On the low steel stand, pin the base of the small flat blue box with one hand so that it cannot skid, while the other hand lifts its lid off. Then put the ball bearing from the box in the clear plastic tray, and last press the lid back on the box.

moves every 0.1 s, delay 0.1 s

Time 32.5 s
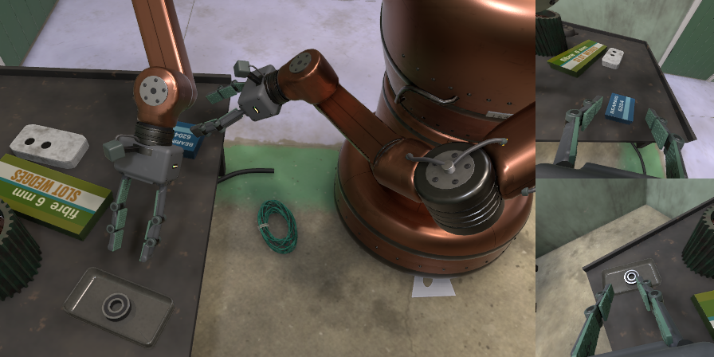C552 R439681359476573436407500535050e444583474 L466683441421557521525499597092e564633352

hold
hold
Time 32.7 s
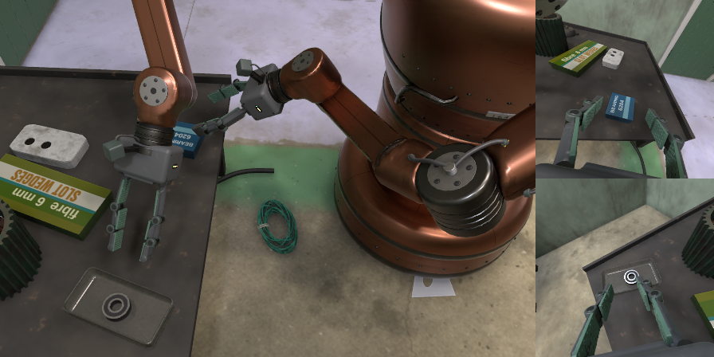C552 R439681359476573436407500536050e444583474 L466682441421557521525499597092e564633351

hold
hold
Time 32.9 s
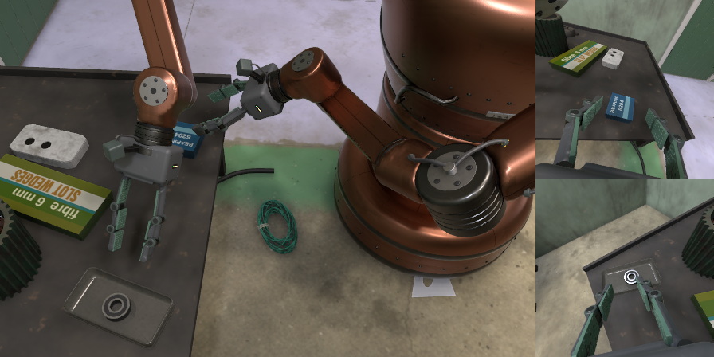C552 R439681359476573436407500536050e444583474 L466682441421557521525499597092e564633351

hold
hold
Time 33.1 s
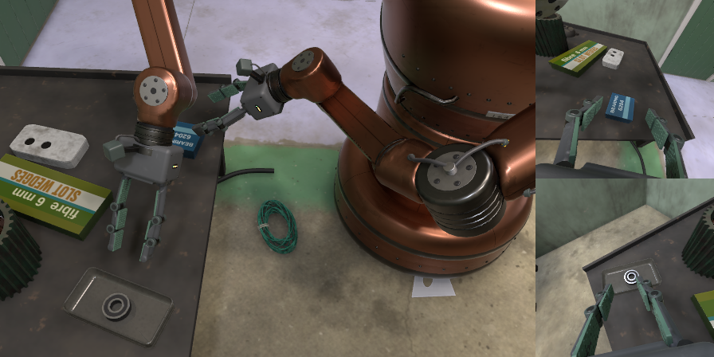C552 R439681359476573436407500536050e444583474 L466682441421557521525499597092e564633351

hold
hold
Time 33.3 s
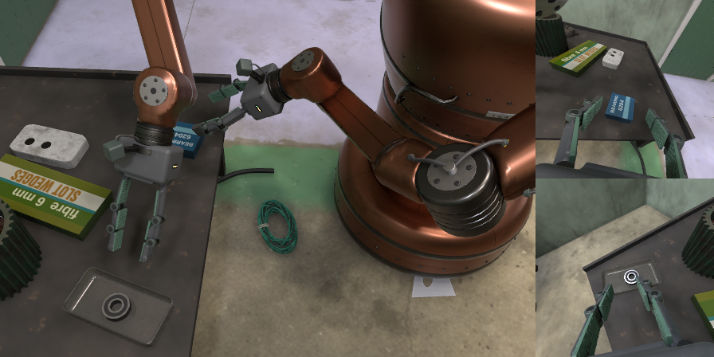C552 R439681359476573436407500536050e444583474 L466682441421557521525499597092e564633351

hold
hold
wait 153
done
